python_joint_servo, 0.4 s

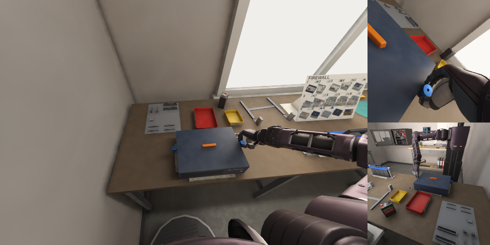R joints 110 84 -148 108 39 -25 59, 415 -393 99, -1 0 -100, 100 -1 -1, 28, tips 12 19 104, 20 60 105, 5 60 105, -9 34 55, -18 33 48. Torso joints 756. Base. Head -12 48. Camera 127 -20 656, 66 -14 -74, -21 -98 0
arm.servo_j([1.912, 1.464, -2.579, 1.878, 0.682, -0.437, 1.031])
arm.gripper.move(0.028)
arm.move_thumb(0.012, 0.019, 0.104)
arm.move_index(0.020, 0.060, 0.105)
arm.move_middle(0.005, 0.060, 0.105)
arm.move_ring(-0.009, 0.034, 0.055)
arm.move_little(-0.018, 0.033, 0.048)
torso.move(0.756)
base.move(0.000, 0.000, 0.000)
head.move(-0.211, 0.837)

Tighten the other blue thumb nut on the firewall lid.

arm.servo_j([1.915, 1.474, -2.577, 1.838, 0.843, -0.353, 0.790])
arm.gripper.move(0.027)
arm.move_thumb(0.012, 0.020, 0.104)
arm.move_middle(0.005, 0.059, 0.105)
arm.move_little(-0.017, 0.033, 0.050)
